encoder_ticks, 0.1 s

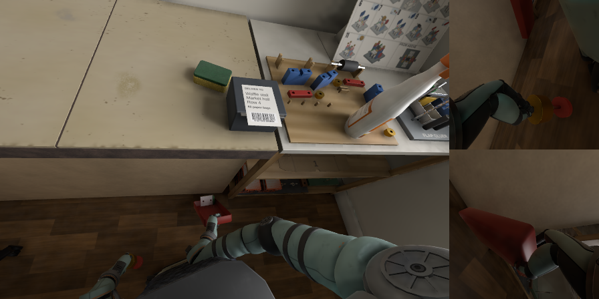R joints 45 10 -95 55 29 -116 157, 331 -164 237, -2 -51 -86, 92 -35 18, 0, tips 13 30 103, 18 43 104, 3 42 102. L joints 16 22 -35 54 -38 -6 43, 306 241 155, 0 23 -97, -77 62 15, 0, tips 10 -36 103, 18 -36 103, 2 -46 107. Torso joints 22. Base. Head -22 36. Camera 316 -32 1057, 38 -30 -88, -33 -93 18
2562,2167,970,2675,2376,724,3837,0,13,30,103,18,43,104,3,42,102,2236,2298,1645,2664,1621,1979,2537,0,10,-36,103,18,-36,103,2,-46,107,22,0,0,2048,1798,2457

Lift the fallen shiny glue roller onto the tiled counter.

2561,2167,970,2674,2373,722,3841,0,18,60,87,17,35,101,4,33,97,2187,2220,1808,2658,1474,2051,2456,0,16,-60,90,15,-21,95,4,-30,99,23,0,0,2048,1800,2458
